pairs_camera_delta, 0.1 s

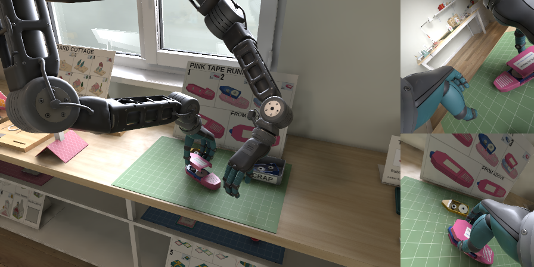R -15 79 972, -14 90 41, 69 -20 69, 45, tips 16 14 124, 21 74 125, 4 74 125, -12 73 121. L 108 141 844, -3 87 48, 76 -30 58, 56, tips 15 -11 124, 21 -83 126, 4 -82 125, -12 -83 121. Base. Camera 593, 2 -87 -48

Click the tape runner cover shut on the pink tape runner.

R: position x=+0 y=+6 z=+3 grip=-15 thumb thumb_x=+0 thumb_y=+24 thumb_z=-5 index index_x=-1 index_y=-13 index_z=-2 middle middle_x=+0 middle_y=-6 middle_z=-2 ring ring_x=+0 ring_y=-3 ring_z=-1 | L: position x=+1 y=+0 z=+0 rotation rx=+0.1 ry=+0.1 rz=-0.3 thumb thumb_x=+0 thumb_y=+0 thumb_z=+0 index index_x=+0 index_y=-1 index_z=+0 middle middle_x=+0 middle_y=+0 middle_z=+0 ring ring_x=+0 ring_y=+0 ring_z=+0 | base forward=+0 left=+0 turn_left=+0.0
